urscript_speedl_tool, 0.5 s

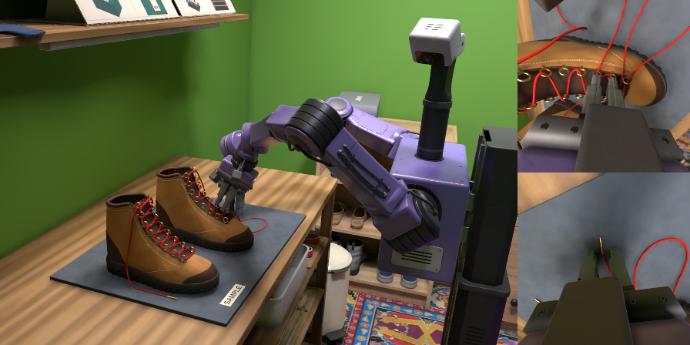R -50 648 1464, 1 100 0, 86 -1 -51, 22. L -78 547 1289, -40 91 13, 86 42 -28, 12. Base. Camera 671, 1 34 94, 100 -4 0

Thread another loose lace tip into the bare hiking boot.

speedl(in_tool([0.000, 0.000, 0.000, 0.00, 0.00, 0.00]), a=5) # right
rq_move(255) # right
speedl(in_tool([0.000, 0.000, 0.000, 0.00, 0.00, 0.00]), a=5) # left
rq_move(222) # left
set_base([0.000, 0.000, 0.000])
